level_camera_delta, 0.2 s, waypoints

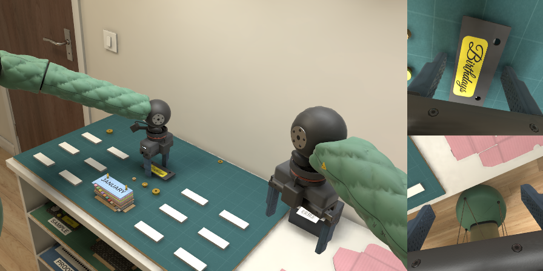R 207 515 543, 0 100 0, 64 0 -77, 110. L -110 775 1073, 0 100 0, 62 0 78, 70. Camera 1606, 3 51 86, 100 -6 0

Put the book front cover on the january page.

R500500500500500500500 L500500500500500500476
